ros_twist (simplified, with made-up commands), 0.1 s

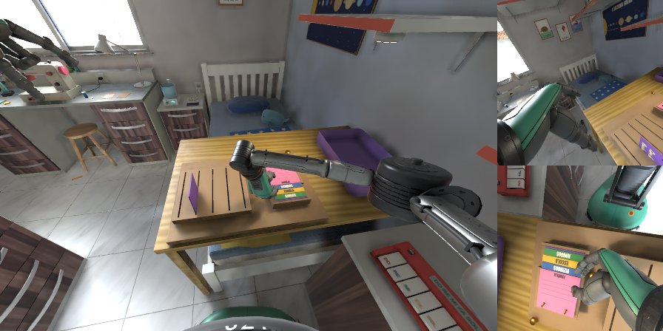R 494 -104 103, 70 -48 -53, -61 -2 -79, 24, tips 15 27 124, 24 66 126, 6 66 125, -10 40 66, -21 39 59. L 491 387 455, 25 -42 -87, -95 6 -30, 96, tips 15 11 123, 23 -102 125, 6 -104 125, -10 -40 67, -21 -39 62. Base. Head -2 41. Camera 104 -2 555, 73 -2 -69, -3 -100 0

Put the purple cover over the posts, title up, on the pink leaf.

right_twist: {linear: {x: -0.035, y: -0.041, z: 0.014}, angular: {x: 0.31, y: -0.06, z: -0.49}}
right_gripper: {position: 0.032}
right_thumb: {thumb_x: 0.000, thumb_y: 0.000, thumb_z: 0.000}
right_index: {index_x: 0.000, index_y: 0.000, index_z: 0.000}
right_middle: {middle_x: 0.000, middle_y: 0.000, middle_z: 0.000}
right_ring: {ring_x: 0.000, ring_y: 0.000, ring_z: 0.000}
right_little: {little_x: 0.000, little_y: 0.000, little_z: 0.000}
left_twist: {linear: {x: 0.011, y: -0.024, z: -0.037}, angular: {x: 0.09, y: 0.04, z: -0.20}}
left_gripper: {position: 0.077}
left_thumb: {thumb_x: 0.001, thumb_y: -0.036, thumb_z: 0.004}
left_index: {index_x: 0.005, index_y: 0.038, index_z: 0.001}
left_middle: {middle_x: 0.000, middle_y: 0.037, middle_z: 0.000}
left_ring: {ring_x: 0.000, ring_y: 0.000, ring_z: 0.000}
left_little: {little_x: 0.000, little_y: 0.000, little_z: 0.000}
cmd_vel: {linear: {x: 0.000, y: 0.000}, angular: {z: 0.00}}
head: {pan: 0.00, tilt: 0.00}
